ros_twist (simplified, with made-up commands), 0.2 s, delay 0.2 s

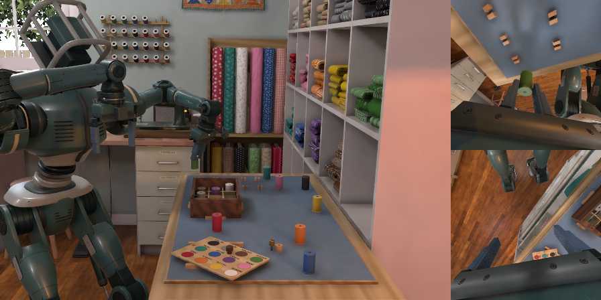R 350 -39 268, 0 0 -100, 0 100 0, 110. L 163 484 115, -33 -4 -94, 12 -99 0, 28. Base. Camera 1464 -849 560, -64 74 -22, 75 66 1

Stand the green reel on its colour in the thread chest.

right_twist: {linear: {x: 0.000, y: 0.000, z: 0.000}, angular: {x: 0.00, y: 0.00, z: 0.00}}
right_gripper: {position: 0.110}
left_twist: {linear: {x: 0.177, y: -0.139, z: 0.049}, angular: {x: -0.02, y: 0.02, z: -0.17}}
left_gripper: {position: 0.000}
cmd_vel: {linear: {x: 0.000, y: 0.000}, angular: {z: 0.00}}
